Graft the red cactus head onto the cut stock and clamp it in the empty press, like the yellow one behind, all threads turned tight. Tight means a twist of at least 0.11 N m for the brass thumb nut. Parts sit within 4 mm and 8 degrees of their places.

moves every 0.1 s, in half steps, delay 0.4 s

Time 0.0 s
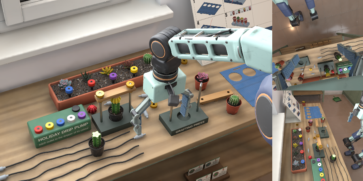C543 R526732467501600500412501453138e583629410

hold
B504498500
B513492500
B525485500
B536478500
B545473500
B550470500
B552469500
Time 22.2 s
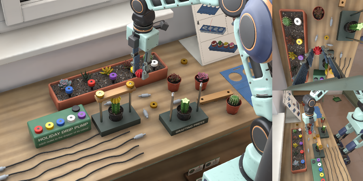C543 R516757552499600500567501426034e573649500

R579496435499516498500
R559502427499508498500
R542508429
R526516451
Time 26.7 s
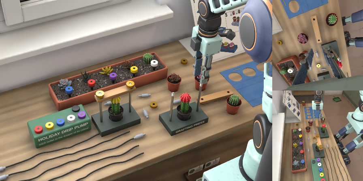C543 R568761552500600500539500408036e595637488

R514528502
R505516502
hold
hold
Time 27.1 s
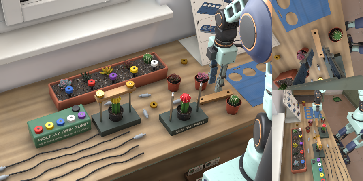C543 R581773555500600500537500407036e599642496

hold
R498508496
R497518495
R495534496
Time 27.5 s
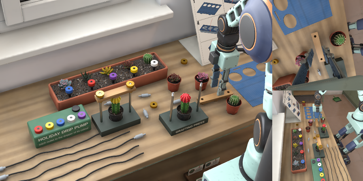C543 R584778556500600500537500407036e600643498

R495542496
R496536497
R500524500
hold
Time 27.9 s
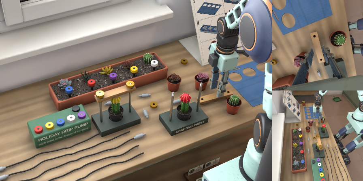C543 R583781556500600500537500407036e599644499

R500504500
hold
R500500500500502500483
hold
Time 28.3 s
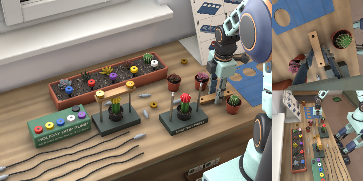C543 R583788555500600500537500407036e598647504

hold
hold
hold
hold
hold
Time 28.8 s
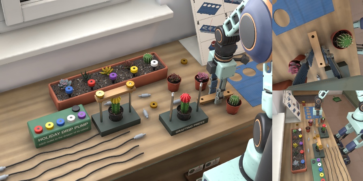C543 R583788555500600500536500407029e598648504

R500500500500500500490
hold
hold
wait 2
R500486500500498500500
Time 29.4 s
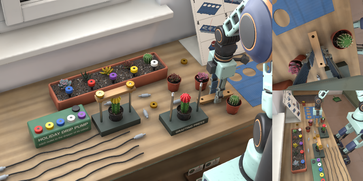C543 R583788555500600500536500407027e598648504

R500470500
R495442498500498500500
R485420497500496500500
R469408491
R451408487498496501500
R431418484498494501500
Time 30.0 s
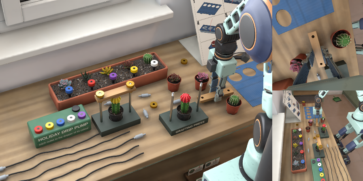C543 R583786555500600500537500407027e599646502

R418428481498494501500
R410438479
R410442479500496500500
R411444471500494500500
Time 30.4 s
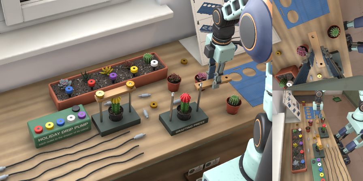C543 R576766553500600501539501408027e598638490

R422446461
R447456449498496501500
R480472438
R509490430
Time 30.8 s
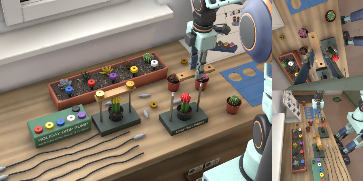C543 R558752549500600501542501409027e592635483

R526506433
R525516451
R514520475
R504514491
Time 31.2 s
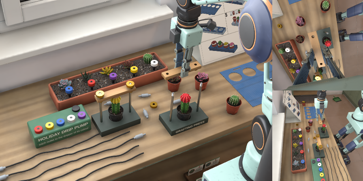C543 R546743538500600500545500411027e591631474

hold
hold
hold
R502504499
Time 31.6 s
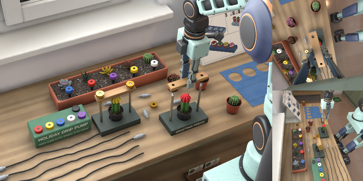C543 R551745528500600500545500411027e592629465

R503508501
R503512501
R502514499
R500518500
R500518500
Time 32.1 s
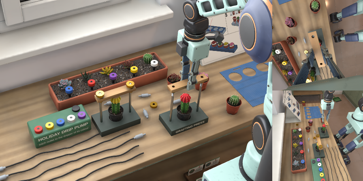C543 R551746527500600500545500411027e592629465

R500514500
R500512500
hold
R500504500
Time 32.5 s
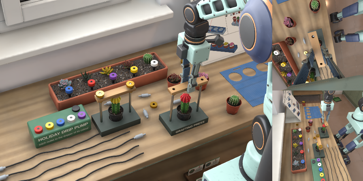C543 R551749527500600500545500411027e592629467

hold
hold
R500508500
R500516500
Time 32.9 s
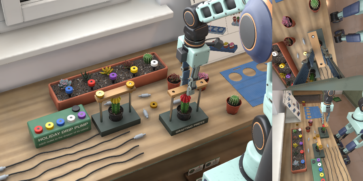C543 R551752527500600500545500411027e592630469

R500520500
R500518500
R500510500
R500504500
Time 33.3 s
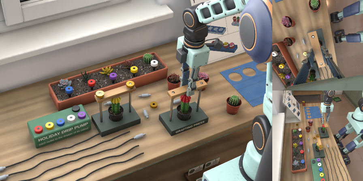C543 R551753527500600500545500411027e591630469

hold
hold
R500502500500500500519
hold
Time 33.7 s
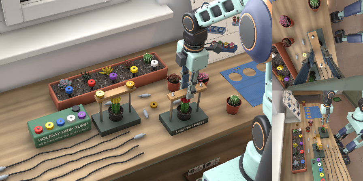C543 R551756527500600500545500411027e591631471

hold
hold
hold
hold
hold
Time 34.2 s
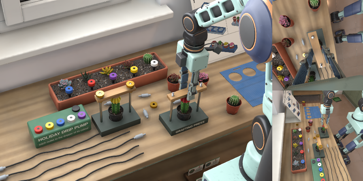C543 R551756527500600500545500411043e591631472

hold
R498486501500494500500
R497470504500486500503
R495450512500474500500
R488438524500462500500
R475448549500454500500
R465478563500452500500
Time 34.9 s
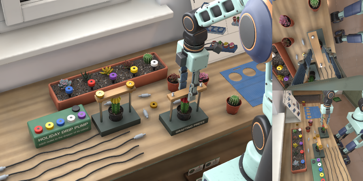C543 R551755527500600500546500411046e591631471

R453516567500450500500
R446548552502448499500
R442574532503448501500
R443590516501450502500
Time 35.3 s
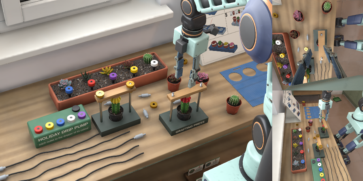C543 R548744533500600500567500426049e592630470

R449594506501454502500
R454594499503458501500
R462580497503466501500
R474566498501476502500
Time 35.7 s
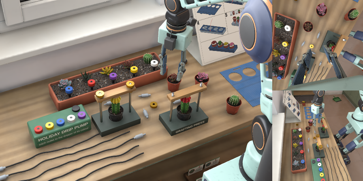C543 R537752544500600500590500457049e587637487

R485548501501486502500
R493534499501492502500
R496518497
hold
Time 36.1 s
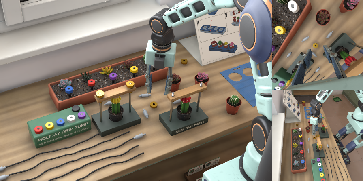C543 R528770545500600499599500484049e581647501

hold
hold
R501506502500504500500
R501514502500506500500
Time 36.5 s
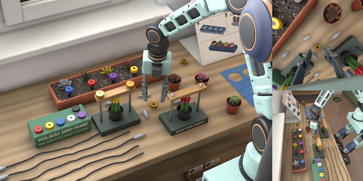C543 R525779544500600500600500495049e578651505

R501526502500508500500
R501536502500510500500
R501532502
R500522500
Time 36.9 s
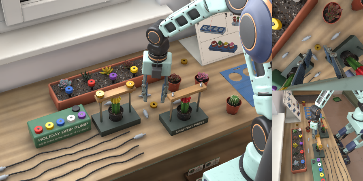C543 R525780545500600500600500493049e578651505

hold
hold
hold
R500500500500502500470
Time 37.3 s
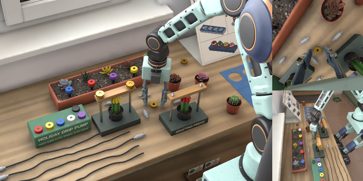C543 R526787545500600500599500488049e576654507

hold
hold
hold
hold
hold
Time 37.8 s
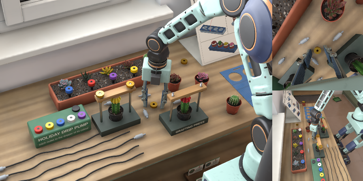C543 R526788545500600500599500487048e576655508

hold
hold
R500490500500496500500
R500476500500492500500
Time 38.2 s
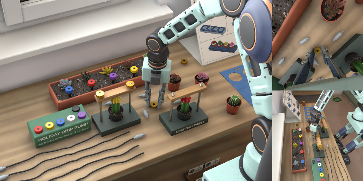C543 R526788545500600500599500487027e575655508

R504452498500484500500
R504434494500478500500
R507416487500472500500
R511408478500468500500
R518408469499466498500
R522412460499466498500
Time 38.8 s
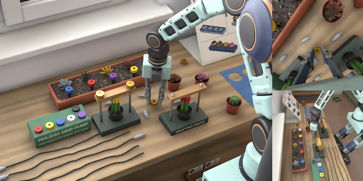C543 R526782545499600500600501494027e578652506

R525418451499466498500
R529420447500466500500
R530424444499466498500
R530428444499468498500
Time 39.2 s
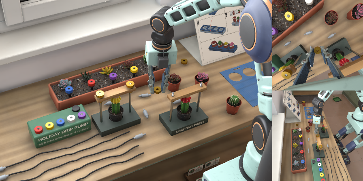C543 R528763540499600500599501516027e586643496

R525442453497472499500
R521458462497478499500
R514482475497486499500
R506498486500492500500
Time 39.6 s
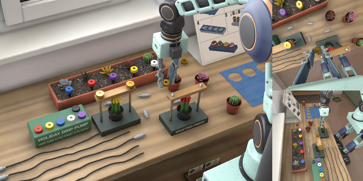C543 R534746529500600501591500541027e593633478

R503504496500496500500
hold
hold
hold
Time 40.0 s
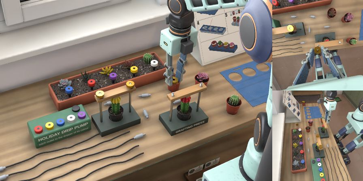C543 R539736521500600500583500555027e594629464

R499508503
R500520504
R501534506
R500542504
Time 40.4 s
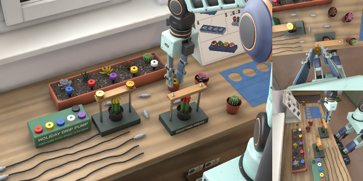C543 R539737520500600500582500557027e594629463

R498536501
R500524500
R502516499
R500514500
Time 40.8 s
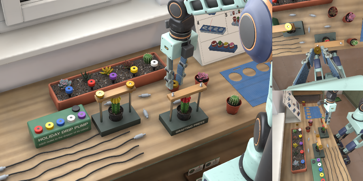C543 R539741521500600500582500557027e594629467

R500512500
R500510500
hold
R501500502500508500500
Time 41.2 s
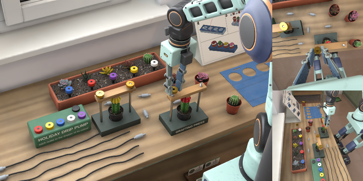C543 R539747521500600500582500557027e594630471

R501500502500544500500
R501500502500582500500
R501500502498602501500
R501500502498606501500
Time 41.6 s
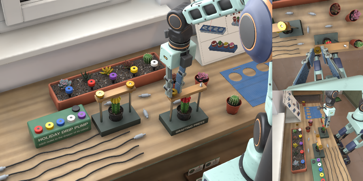C543 R539749521500600500582500557027e594631472

R501500502500606500500
R502500499500604500490
R502500499500604500500
R502500499497606499500
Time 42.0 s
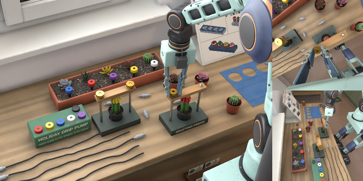C543 R539749521500600500600500510027e593630471

R502500499498606501500
R502500499498604501500
R502500499497604499500
R502500499497606499500
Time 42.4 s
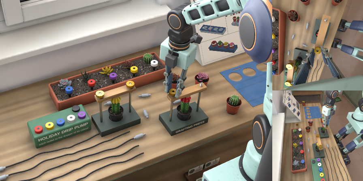C543 R539749521499600501577501437025e591630469

R502500499498606501500
R502500499498606501500
R502500499498604501500
R502500499498606501500
